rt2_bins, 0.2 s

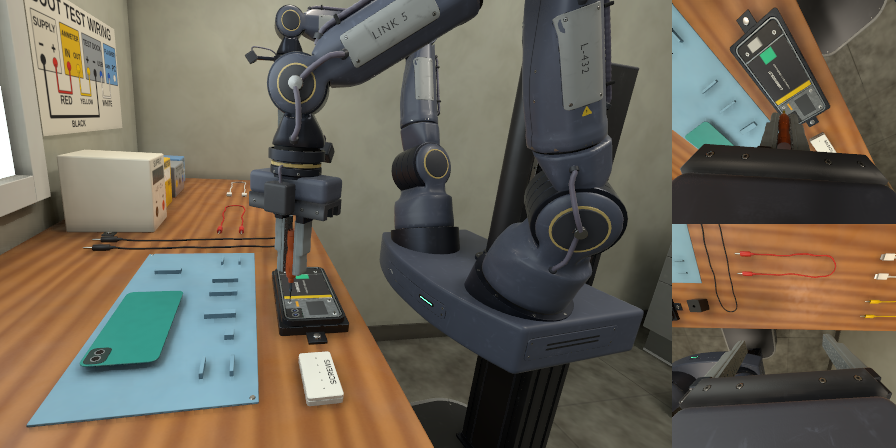R 362 -361 1070, 0 0 -100, 0 -100 0, 110. L 445 123 897, 0 0 -100, -70 71 0, 14. Camera 550 571 1085, -33 -90 -27, -94 32 7

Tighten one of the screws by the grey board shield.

0 128 128 128 128 128 128 0 128 129 128 128 128 37 254
